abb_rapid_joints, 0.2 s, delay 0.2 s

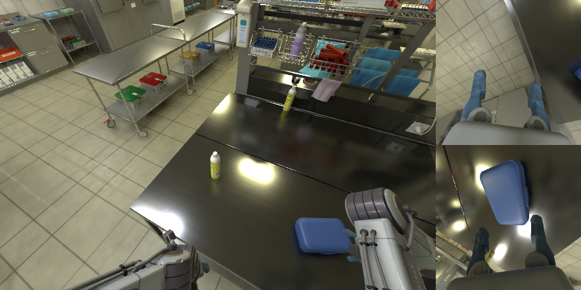R joints 96 31 -59 108 -67 27 -118, 212 -522 205, 38 -15 -91, -85 33 -41, 72. L joints 129 -1 55 112 44 -25 20, 311 23 333, 0 0 -100, 0 -100 0, 72. Torso joints 681. Base. Camera 234 -27 912, 62 -23 -75, -35 -94 0
T_ROB_R: MoveAbsJ [96.1,31.4,-59.4,108.2,-67.2,26.6,-118.2], vmax, fine, tool0;
T_ROB_R: g_MoveTo 71.5;
T_ROB_L: MoveAbsJ [129.3,-0.8,55.3,111.8,44.2,-25.0,20.5], vmax, fine, tool0;
T_ROB_L: g_MoveTo 72.0;
Set_torso [680.6];
Set_base [0.0,0.0,0.0];

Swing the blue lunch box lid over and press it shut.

T_ROB_R: MoveAbsJ [96.4,31.3,-59.9,108.3,-67.4,26.1,-118.1], vmax, fine, tool0;
